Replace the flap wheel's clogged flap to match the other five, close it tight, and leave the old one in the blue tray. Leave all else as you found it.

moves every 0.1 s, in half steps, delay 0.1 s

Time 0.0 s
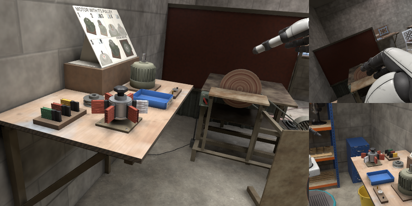C521 R593515440452545575573473563136t521485675i530648677m506649678r482650673l460647646e581511269

hold
B502496500
B507487500
B514474500
R497502506 B520462500
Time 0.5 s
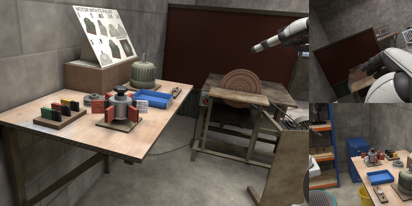C521 R592514443452544576573473563136t521484675i530648677m506649678r482650673l460647646e580512272

B525455500
B527450500
B528448500
B526451500
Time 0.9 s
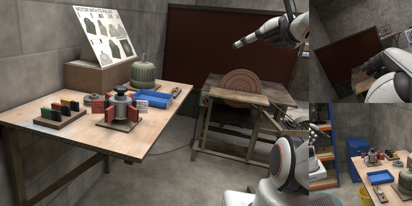C521 R583514465452545575573473563136t521484675i530648677m506649678r482650673l460647646e573512291

B524457500
B518466500
R500498498 B512478500
B505490500
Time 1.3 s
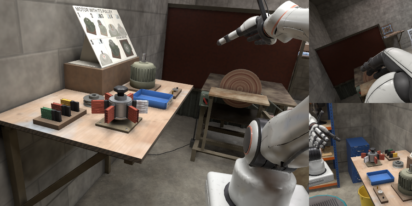C521 R576515483452545575573473563136t521484675i530648677m506649678r482650673l460647646e565511312

hold
hold
hold
hold
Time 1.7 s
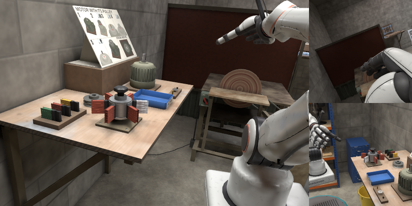C521 R576514485452545575573473563136t521484675i530648677m506649678r482650673l460647646e564511314

hold
Rr500499500
Ri502500500m501500500r500474501l501492504
Ri503500500m502500500r501432485l504456508
Ri503500500m503500500r503413443l509416484
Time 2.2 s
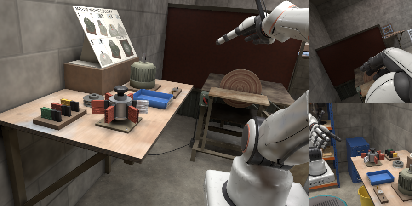C521 R576515485452545575573473563136t521485675i530648677m506649678r482643673l460645647e564511314

Rr503441428l509421443
Rr503479441l506460436
Rr501498480l501494461
Rr500500497l500502486
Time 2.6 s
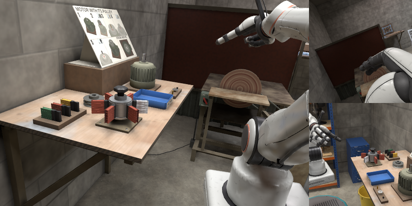C521 R576515485452545575573473563136t521484675i533648677m509649678r486557598l469554594e564511314

R498500502t500502501i500495501m500498500r500500497l501500494
R494502511494496501500t500507501i500489501m500492500
R487506524485494503500t500513502i500486501m500488500
R477512538475490503500t500514501i501489500m500488500
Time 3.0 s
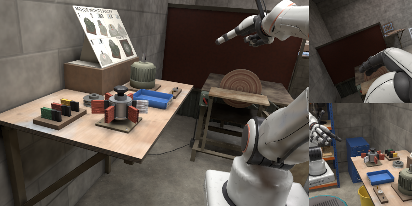C521 R575515486450547573572475565132t521488676i533639678m509644678r486557595l470555585e564510316

R467518545469486504500i501489500m500488500
R456528549463484503500i500490500m500488500
R446536547459484502500t500503498i500489500m500488500
R437546545455484502500t500508500i500491500m500488500
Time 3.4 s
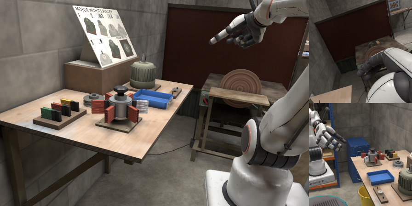C521 R568520493443559557566492574106t522501677i534626678m509630678r486557594l470555585e570498329

R428552539451484499500t500511500i500496500m500495500
R417558529450486495500t500512500i500497500m500495500
R411560520451488491500t500505500i500496500m500497500r500500498l500500499
R403560508454490487500t500499500i500499500m500498500r500500499l500501500
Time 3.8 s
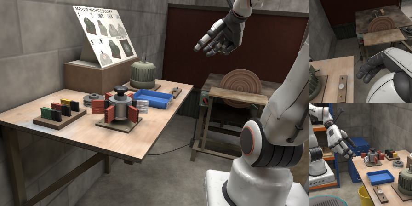C521 R550534500440577521558523579084t522513677i534618678m509619678r486557594l470555585e579486351

R398560499457492482500t500502500
R397552487462494477500t500511499i499496499m500495499r500501498l500500499
R393548476466496473500t500501500i500501500m501500500r500500501l501500500
R391540463475498473500t500499500i500501500m500501500r500500501
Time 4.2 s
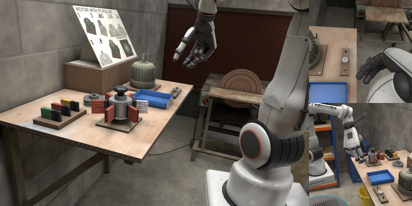C521 R529546497454588493560537571074t522519676i533614678m509615677r486557592l469556584e579481375

R391534453481500472500
R393524441487500471500
R396518434493500472500
R398512424499500475500
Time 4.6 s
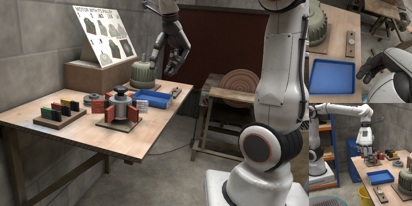C521 R509553488472595483568532566080t521516677i534617678m509617678r486557594l470556585e570482390

R403506419502500478500
R411500410506500481500
R418496405509500483500
R429492403512500488500
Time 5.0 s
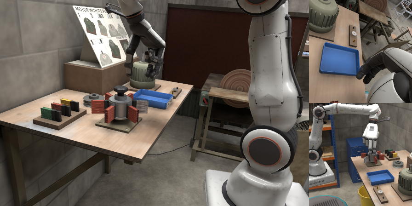C521 R487555468493599488574514566080t521516677i534617678m509617678r486557594l470556585e558484393

R440488405514498490500
R456488419511498494500
R469490437507498497500
R486494465502498498500
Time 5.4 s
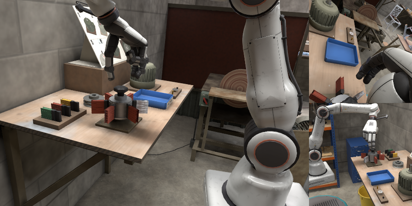C521 R475552449500600500574500567080t521516677i534617678m509617678r486557594l470556585e552486389

R498496487
R504498501498500502500
hold
R504500501t500502500i500498500m500498500
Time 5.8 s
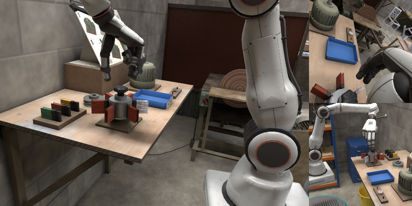C521 R473552446500600501574499568080t521515677i534617678m509617678r486557594l470556585e551486388

R504512499t500505500i500495500m500495500
R504526499t500505500
R504540501t500505500i500495500m500495500
R504546501t500504500i500495500m500495500
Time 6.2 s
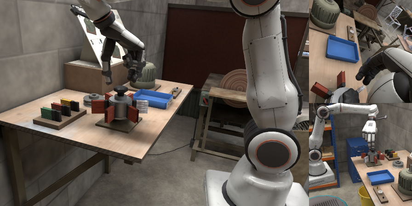C521 R474556446500600500574500568071t522520677i534612678m509613678r486557594l470556585e551486388

R506544499t500504500i500495500m500495500
R504530499t500504500i500495500m500495500
R504516501t500504500i500495500m500495500
Rt500504500i500495500m500495500
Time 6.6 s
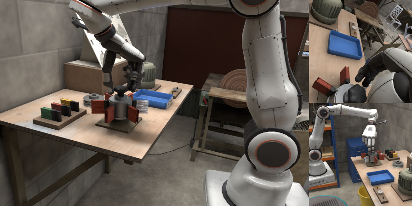C521 R475564446500600500574500568060t522525677i534606678m509606678r486557594l470556585e551486388

R502498500t500504500i500495500m500495500
Rt499504500i500495500m500495500
Rt499504500i500495500m500495500
Rt500505500i500495500m500495500
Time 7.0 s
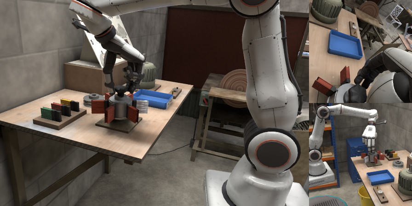C521 R475565446500600500574500568049t521529677i533600678m508600678r486557594l470556585e551486388

Rt500501500i500495500m500495500
Rt500499500i500494500m500495500
Rt500499500i500494500m500495500
Ri500500499m501495500
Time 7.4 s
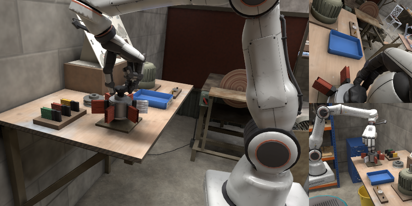C521 R475565446500600500574500568043t521530677i534594679m508594678r486557594l470556585e551486388

Rt501513498i499495499m500497499r500500498l500500499
Rt502526494i499489497m500492496r500500496l500500496
R500500498500484500500t502531492i498486496m499489495r500500496
R500498500500462500500t502524495i498488497m500491496r500500496l501501496
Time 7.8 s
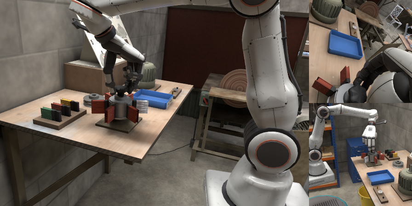C521 R475565446500600500574500568040t521532677i534593678m509593678r486557592l470556583e551486388

R502498500500438500500t502526494i498486496m500489496r500500496l501501496
R502498500500418502500t503529493i498485496m500488495r500500496
R502498498500410502500t503532491i498483495m499486494r500501496l500501497
R502496498502412502500r500501496l500501497
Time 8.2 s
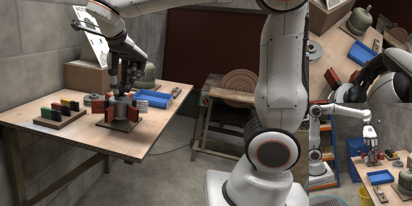C521 R475565446501600499530501596039t522533677i534593678m509593677r486557586l470557578e564483384

R502496498502426502500r499501496l500501497
R504496499502446502500r499501496l500501497
R504496499502470502500
Rr500502498l500501498
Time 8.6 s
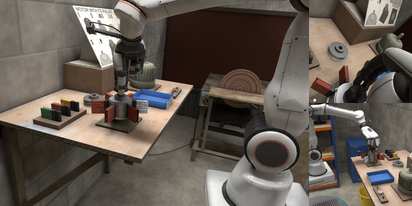C521 R474565447501600500483500599038t523534676i534594678m508593677r486558582l469558574e580481379

hold
hold
R502496500t500517496i499490497m500492497
R501496504t500502500i500499500m500499500r500499500l500500501
R504496511t500499500i500501500m500501500
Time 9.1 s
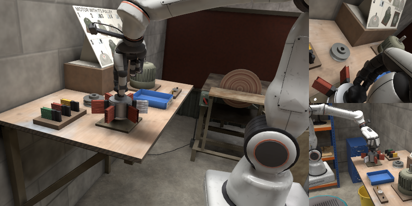C521 R474565447500600500479500598039t523533676i534594678m509593677r486559580l469559572e581481378

R510496520t500499500i500502500m500502500
R521498530t499501499i500503500m500503500
R527498542t499503499i500503500m500503500
R516498554500500500500t499502499i500509500m500509500r500499503l500499502
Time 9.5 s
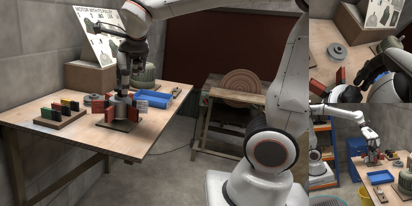C521 R477565451500600500479500598052t522523677i534597678m509595678r486558580l469559573e582481378

R497498560t501504499m500509500r500499508l501497507
R470498551t503506500r500499506l501498505
R447498531t506508500r500499504l502497505
R440498497t510506500r500500503l501498504
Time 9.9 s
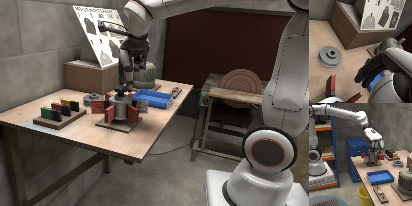C521 R477565461501600499478501597060t514523676i534605678m509604678r486557587l469557579e577481380

R444500463t513500501r500500503
R473502440t512491502r500500503l500500503
R504506436t507482503r500500503
R536506450t499480503r500500503l500501502
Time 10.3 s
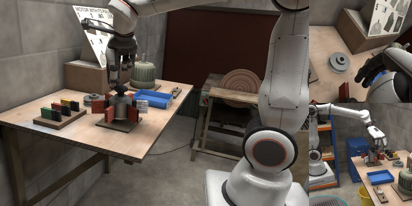C521 R466563455500600500478500598044t531540675i534605678m509605678r486557591l470555583e571482383

R556502474t494483502
R560500503t492489501
R552500528t491496500
R528500548t490502500
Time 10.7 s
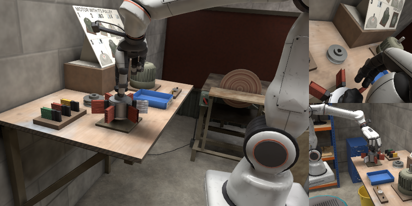C521 R476564451500600500479500598068t528516677i534605678m509604678r486557593l469556585e581481378

R502498557t492507500
R470498549t495511500
R448498529t501513500
R440498495t509512500
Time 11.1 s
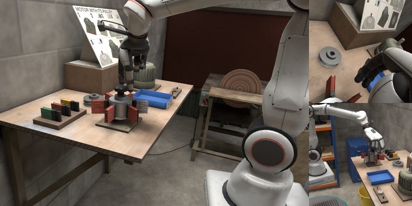C521 R475564462501600499478501597064t509519676i534605678m509605678r486557593l469556585e577481380

R444500463t513506500
R472502442t513495501
R504504434t512484503
R535506445t504476504
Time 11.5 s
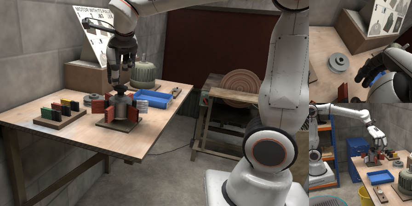C521 R466563456500600500478500597037t527546673i534605678m509605678r486557593l469556585e571482383

R556508470t495474503
R560506503t492481502
R551502530t491492500
R528500548t490500500
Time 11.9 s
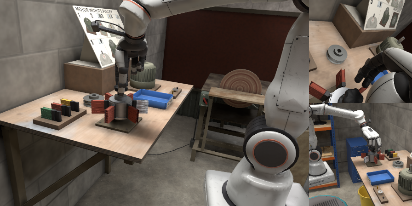C521 R475564451500600500479500598067t530517677i534605678m509605678r486557593l469556585e580481378

R502498557t490506500
R471498547t493511500
R448498527t500514500
R440498495t508514500
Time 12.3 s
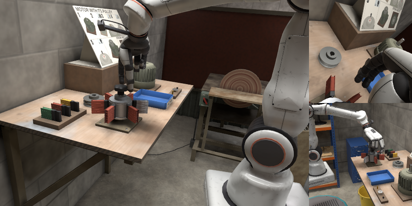C521 R477564461500600499478501598070t511514676i534605678m509605678r486557593l469556585e577481380

R446498463t513508500
R471500440t513497501
R501504431t512485503
R533508443t507475505
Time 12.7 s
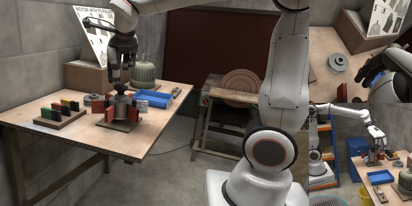C521 R467562458500600500477500597036t520548672i534605678m509605678r486557593l469556585e572482383

R557510466t498470505
R563508500t492474503
R556502525t492488501
R546500517t490497500
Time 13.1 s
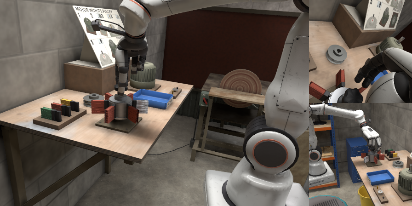C521 R476563451500600500479500598069t529515677i534605678m509605678r486557593l469556585e581481378

R538500495t492506500
R511500474t495512499
R484500465t499513499
R463500469
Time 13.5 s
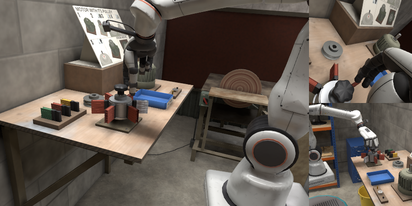C521 R482563450500600500479500598062t521522677i534605678m509605678r486557593l469556585e587482375

R457500482
R471502493t500502500
hold
hold
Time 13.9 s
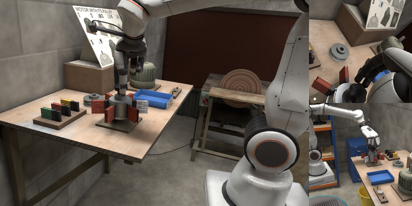C521 R475564446501600500479500598056t521528676i534605678m509605678r486557593l469556585e582481378

R502498500
hold
hold
R502498500
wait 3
R500498500500522500500t500504500i500494500m500496500
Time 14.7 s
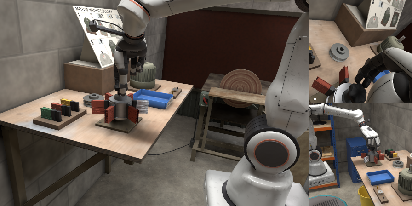C521 R475563446500600500479500598055t521528676i534605678m509605678r486557593l469556585e582481378

R500500500500546500500
R500502498500554500500t500504500i500494500m500496500
R500502500498550500500t500504500i500494500m500496500
R500500500498530500500t500504500i500494500m500496500
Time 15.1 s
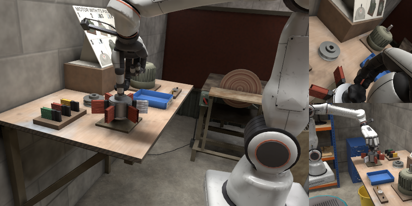C521 R475563446500600500505500600047t521532676i534599678m509601678r486557593l469556585e575481380

Rt500499500i500494499m500496500
Ri499499499m500496500
R500500500500496498500m500496500
R500498498500468500500m500496500
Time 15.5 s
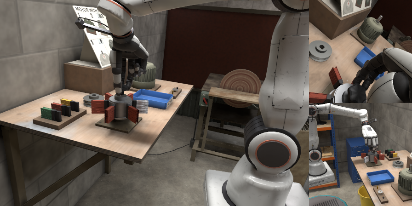C521 R475563446500600500518500598043t521532677i534596678m509596678r486557593l469556585e571482382

R500498498500436500500t501506499i500497499m500499499
R502496498500422502500t502518496i499491498m500493497r499501497l501500497
R500496498502420502500t503529492i498485496m500488495r500500496l501501496
R502494498502424502500t503530492i498482496m500486495r500500496
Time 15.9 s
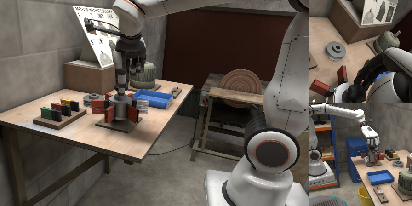C521 R475563446501600499487501599041t521534676i534597678m508594678r486557593l470556585e581481378

R502494498502434502500t502529492m500486495r500500496l501501496
R500494498499444504500i498481495r500500496
R501494496499448504500m499485494r500501496l501501497
R503494496500452502500r500501496l500501497
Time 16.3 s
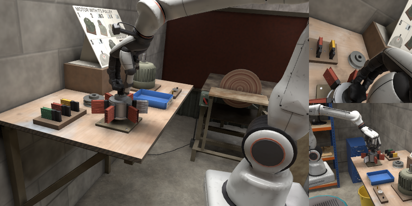C521 R475564446501600500435501576037t521537676i534597678m509594678r486557587l470557579e588482374

R503494496500456502500
R503494496500456502500r499501496l500501497
R503492496500454502500
R503492496498452502500t504527492r499501497l500501497
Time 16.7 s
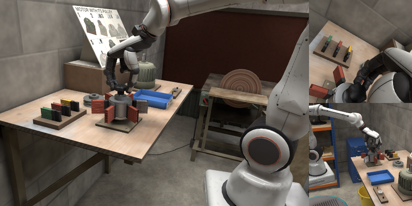C521 R475563446501600500412500548037t521537676i534597678m508594678r486558583l470558575e587482373

R503492496498450502500
R503492496500448502500r500502499
R505492497500442502500
R505492497498436500500
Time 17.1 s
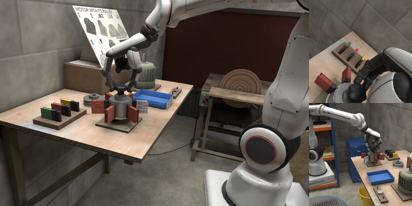C521 R474563447500600501401500513037t521537676i534597678m508594678r486559580l469559573e581482376

R505492495498430500500i497480495m500484494r499502499
R505492495498424500500
R507492495498418500500
R507492497498414498500
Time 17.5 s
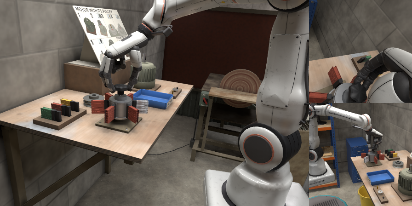C521 R474563447499600501408500462037t520537676i533597678m508595678r485561580l469559572e571482387

R507492497498412498500
R509492498499414496500
R507492497499422496500
R504498499497442495500t507527492i498480494
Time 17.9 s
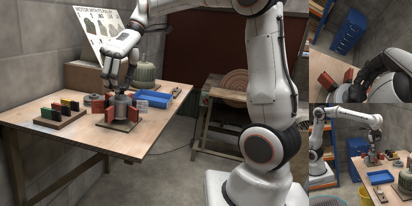C521 R474562446498600501449500414037t519537676i533597679m508595678r485561579l469559572e558486401

R506498501497474495500
hold
hold
R506478499501500496500
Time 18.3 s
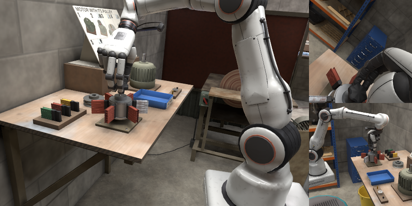C521 R474562446498600500474499404037t520536676i534596678m509594677r485561579l469559572e551490406

R508458501501502496500
R508444510500512498500
R508444524500528500500t504530492i497482495m499488496
R513456541500548500500
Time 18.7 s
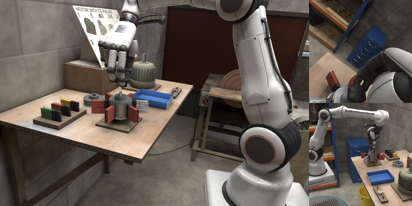C521 R475556447500600500472500404037t523535676i534595678m509592677r485561579l469559572e552489406

R518474556500564500500
R518494564500574500500
R518508566500576502500
R518524566502576502500
